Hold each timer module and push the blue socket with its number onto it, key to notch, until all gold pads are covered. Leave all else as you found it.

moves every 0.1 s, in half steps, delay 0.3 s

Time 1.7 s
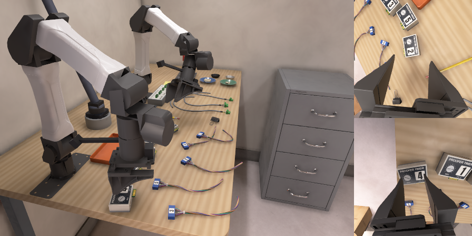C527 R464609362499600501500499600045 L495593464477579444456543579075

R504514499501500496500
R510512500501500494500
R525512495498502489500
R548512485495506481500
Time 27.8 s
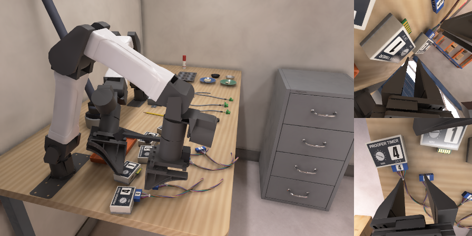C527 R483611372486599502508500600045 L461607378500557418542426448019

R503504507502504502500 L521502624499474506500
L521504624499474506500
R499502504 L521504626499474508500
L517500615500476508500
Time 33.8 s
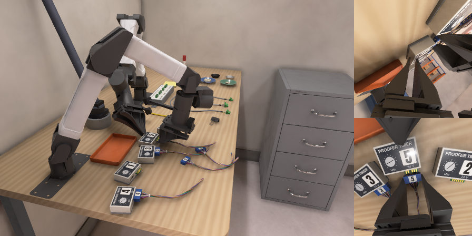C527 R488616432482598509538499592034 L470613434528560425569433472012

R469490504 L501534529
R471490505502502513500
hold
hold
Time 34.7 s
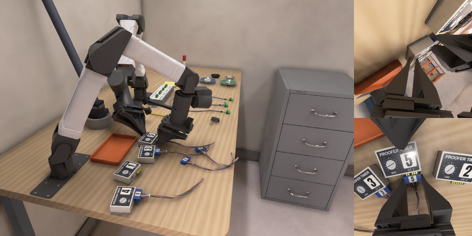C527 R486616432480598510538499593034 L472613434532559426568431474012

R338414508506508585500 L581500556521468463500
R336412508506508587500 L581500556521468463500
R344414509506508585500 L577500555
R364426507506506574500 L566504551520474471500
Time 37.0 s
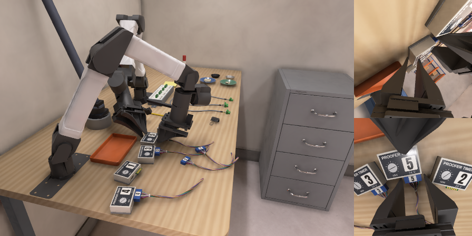C527 R487616434482598507528499596045 L471613434531560426568432473020

R570478473500542500500 L465460436499540494500
R590490466500548500500 L457462415499546494500
R594494465500550502500 L454470410500548492491
R596498463500550502500 L459480417501548492500
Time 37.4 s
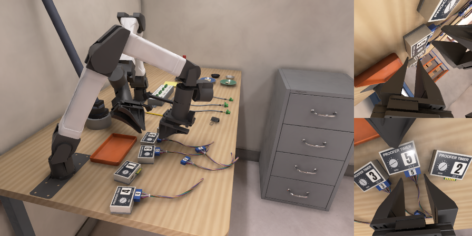C527 R490611432483598509538499592045 L469607432525558423563430467020

R595502463502550502500 L466490433501546492500
R586504465502552502500 L475498448500548492500
R571504467501552504500 L480506464500546492500
R552508475503552505500 L487508481499532496500
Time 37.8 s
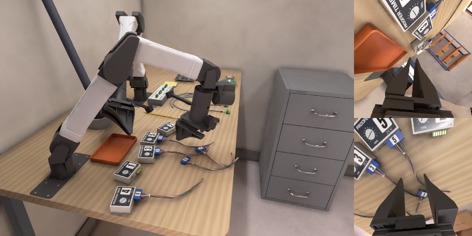C527 R508609426486598513564499577045 L461601416504556418548426452011

R534512484504548503500
R518510493502532500500
L500500498
hold
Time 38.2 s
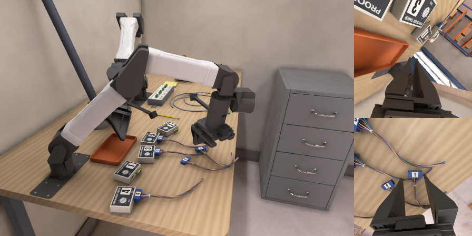C527 R522610419490598517586499552045 L457601408484556419530425442011

R502498502
R502500502500502500496
R495508505494500497500
R488518510489498494500
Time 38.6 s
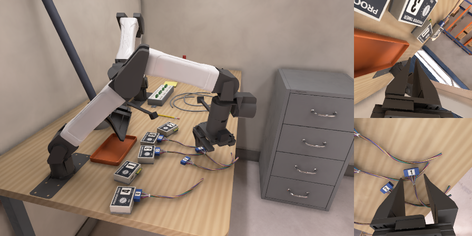C527 R524612418492598519592499540045 L457601408483556419529424441011

R488524508487498492500
R495524503487500492500
R500520502
R500516502494502499500
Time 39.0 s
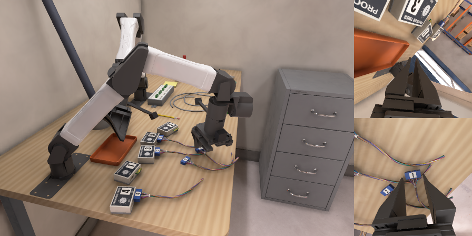C527 R522614420494599515591499541041 L457601408483556419529424441011

R500508502
hold
hold
R502504498500500500460
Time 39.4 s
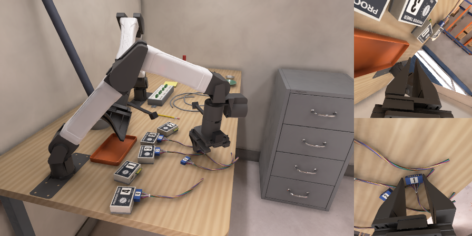C527 R522618420496599510591499540041 L457601408483556419529424442011

hold
R502502500
hold
hold
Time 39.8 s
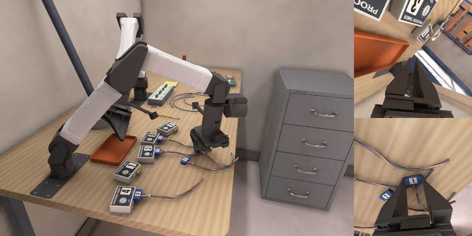C527 R522618420496599510591499540035 L457601408483556419529424442011

hold
R498478500500494500500
R494454497502488502500
R484434487502482502500
R472430476504476503500
R449448458504472503500
R430472442504470503500 L499504496
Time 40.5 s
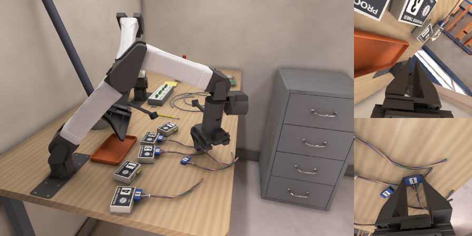C527 R522614420496599511590499543034 L457601408483556419529424442011

R415492433504470503500 L499510475
R414500429504470501500 L501516451500500498500
R418502429504470501500 L505522432
R418502428504470501500 L510526425
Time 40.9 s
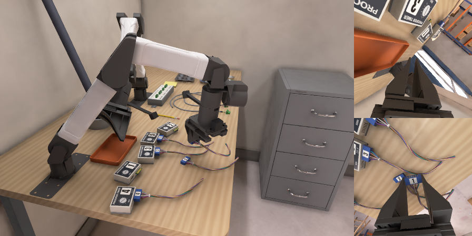C527 R513605413492599511582500557034 L457601408483556419529425441011

R416500425504470501500 L508530438
R416502425502470500500 L504530458
R423514435502470502500 L500522478
R430530450502470502500
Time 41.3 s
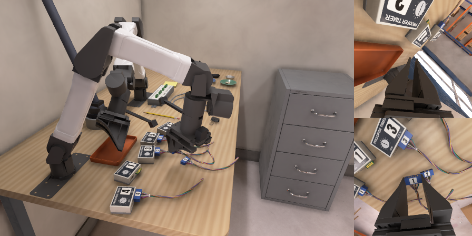C527 R498605400489599511570500572034 L458605397483556419529424442011

R448542472502468502500
R465548491502468500500 L500500498
R477540502500476500500
R480526506500488498500
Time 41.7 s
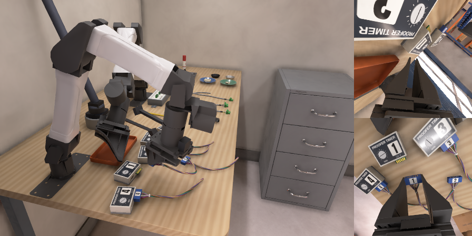C527 R482609387484598510553499585034 L458609392484557419529425441011

hold
hold
R500502500
hold
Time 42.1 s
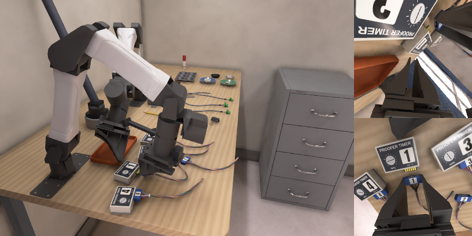C527 R477615387483598509542499591034 L458609392484557419529425441011

L501502496498502500500
R498500498 L501508494
R494502499502500500500 L503514493
L504514491498502500500
L505512495500502500500
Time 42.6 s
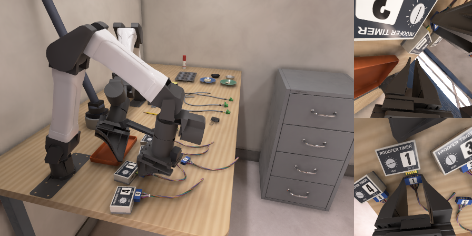C527 R477616387483598509542499591034 L458609392483557419529425441011

L499518504506502501500
L497528518512500502500
L495542528520500504500
L497554536524500502500
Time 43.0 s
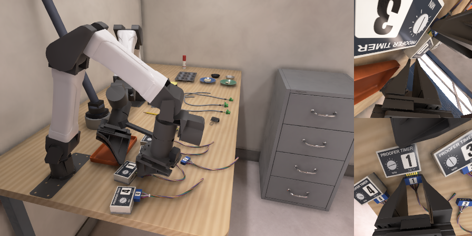C527 R476616387483598509542499591034 L459612391483557419529425441011

L497556538526498503500
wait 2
R500500500500498500500
R497498504498496500500
R480492508501498506500 L505552536524496501500
R465486512504500513500 L512550535525494499500
R466486510505502515500 L512550535525494499500
L509550536
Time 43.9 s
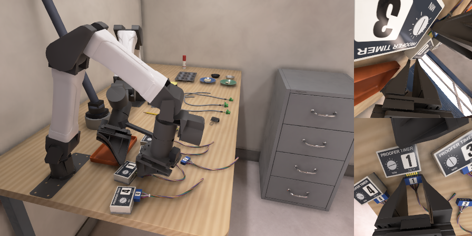C527 R476616387482598509541499591034 L459612391483557420528425440012

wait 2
R440476515509500528500 L536546535522484490500
R410462522512500543500 L562544536522474482500
R382448531516500556500 L586540539521464473500
R357430536520502569500 L608536541520458469500
R335408542523502584500 L628532546522450461500
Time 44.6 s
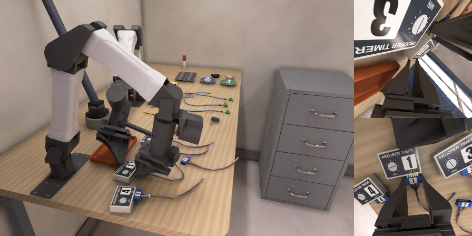C527 R474615388481598509541499591034 L460612391484558420528425440011

R320390545527502595500 L645528552520444457500
R320386547527502595500 L645526552521442455500
R324388546527504593500 L639526551518444457500
R344404542523502582500 L619528547519452463500
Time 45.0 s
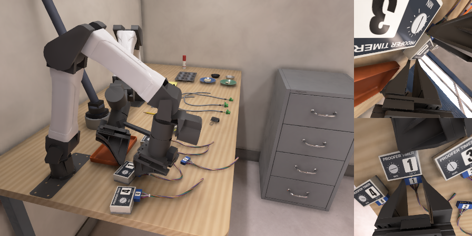C527 R472616388479597510541500591034 L462613391487559420528425440012

R365422536520502567500 L598532543520460469500
R389438530516500554500 L576536539521468477500
R412454522513500541500 L556540537521476484500
R438468517509500528500 L536542535522484490500
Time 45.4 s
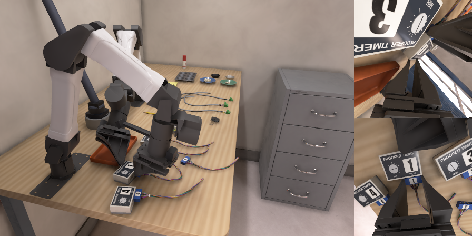C527 R472616388479597510540500591034 L462613391487559420528425441012

R459482513505500517500 L516544534521492496500
R489492506501500504500 L503542529520498502500
R514500501499500494500 L491538525517502505500
R518502499500500492500 L491538525517502505500
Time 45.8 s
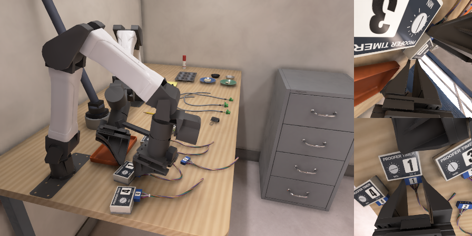C527 R473616388482598509540499591034 L460612391485559420528425440012

L493538525
R514502501499500494500
hold
R512500500499500496510
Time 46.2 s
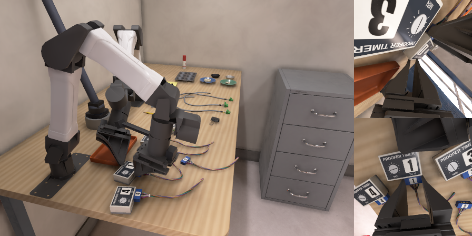C527 R474616388484598508540499592034 L459612391483558420528425440012

R506498501500500498508
R497498504500500500500
hold
hold
R498500502
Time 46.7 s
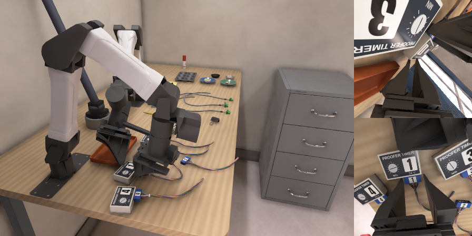C527 R474616388484598508540499592042 L459612391483558420528425440011

hold
hold
hold
R504502499502500500500
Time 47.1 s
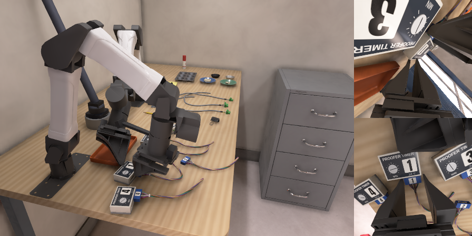C527 R474616388484598508539499592042 L459612391483558420528425440011

R509504496504498501500
R513506496
R511506496
R507504497
hold
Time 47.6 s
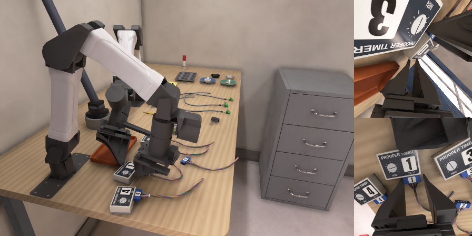C527 R475616388484598509539498592042 L459612391483558420528425440011

hold
R502502500502498500460
R502502500502498500460
R502502500500500498490
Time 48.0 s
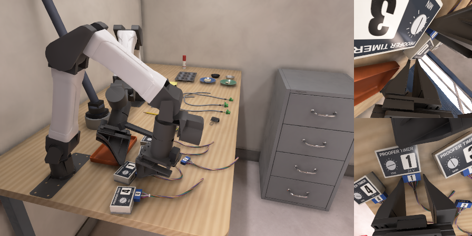C527 R476617387484598509539498592042 L459612391483558420528425440011

R502500500500500498490
R502502500500500498490
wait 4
R466488510505500515500 L525540529522490494500
R429474521510502534500 L555542533523478486500
R395456529515504552500 L579540535523468478500
R365436538520504567500 L603534538520460469500
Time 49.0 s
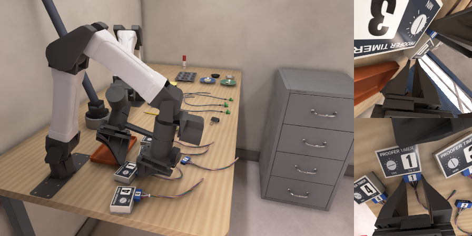C527 R476617387483598509538498592034 L460612391484559421528425439011

R339410545525504584500 L626530542518450461500
R319388551527506597500 L646526548517444454500
R319382551528506599500 L647524550517442454500
R324386550527506595500 L641524549516444456500
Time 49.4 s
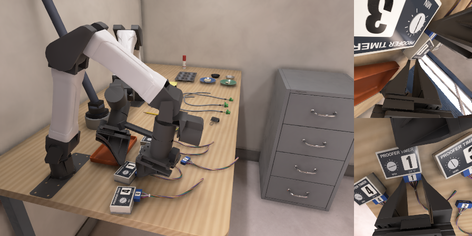C527 R474617388480598510539498592034 L462613391487560421528426439012

R343404546523506582500 L622530545517452463500
R367424538520504569500 L600534541518462469500
R392440533516504556500 L578540539519470477500
R418456525512504543500 L556544537519476483500
R444472516509504528500 L534548535522484490500
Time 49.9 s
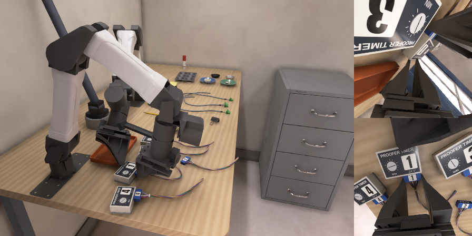C527 R474617388480598510539499592034 L462613391488560421528425440012

R468486506505502515500 L516548536521492496500
R496498499502502502500 L502544531520498502500
R522506494500502492500 L492542529520502504500
R525508495498502489500 L492542529520502504500
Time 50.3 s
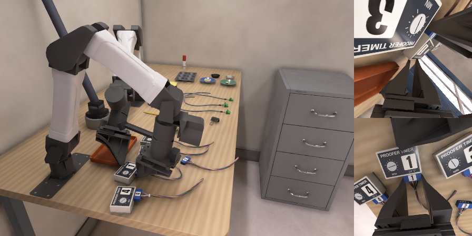C527 R475617387482598509539498592034 L461613390486559420528425440012

L494542529
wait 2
R521508498498500491511 L498516512510500502507
R521502498500502492500 L498490500502500498500
R516478503500504498500 L498468502503498496500
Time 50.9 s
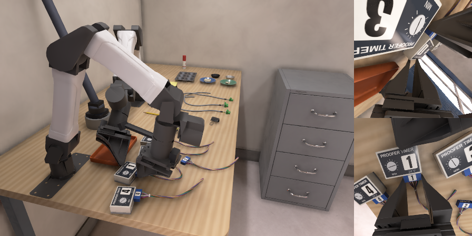C527 R476617387483598509540498592034 L459612390484558420528425440012

R518456514501508504500 L501454518505494495500
R545460531501512504500 L516462556508492491500
R579478547502516502500 L534482588508488489500
R599492555502518502500 L543502608510488488500
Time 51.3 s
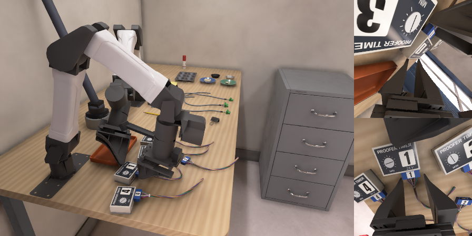C527 R478616387485598509540498592045 L459610390485558420527425440019

R602496554502518502500 L548510613513488486493
R596498555502518502500 L548508613511488486500
R583500554502516502500 L550506613511488486500
R565506543502518502500 L553506616511486486500
